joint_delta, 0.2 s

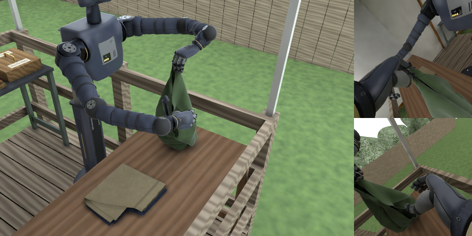R joints 66 28 -47 45 122 -82 -8, 634 -141 387, -53 73 -43, 81 59 -1, 49, tips 15 15 124, 21 79 125, 4 79 125, -12 80 122, -27 81 109. L joints 93 27 -78 70 141 -86 -71, 515 30 494, -15 -27 -95, 46 83 -31, 0, tips 17 -56 118, 24 -60 126, 4 -55 124, -13 -51 121, -28 -53 110. Torso joints 835. Base. Camera 1187 -1194 1224, -39 71 -59, 87 49 2

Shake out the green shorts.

R491499503502504497494499t500501500i500500500m500499500r500500500l500500500 L500500500500501499500500t504477483i495526488m502510495r500500500l500500500 B500500500
